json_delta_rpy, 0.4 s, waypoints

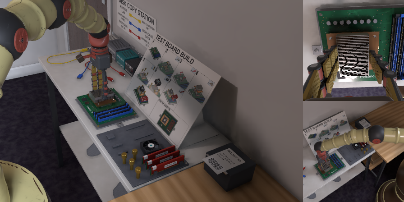R 620 544 55, 0 0 -100, -9 -100 0, 57. Camera 42 -562 830, 51 67 -55, 81 -58 4

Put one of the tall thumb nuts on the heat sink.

{"arm": {"position": {"x": 0.0, "y": 0.1, "z": 0.6}, "grip": 0.51}}
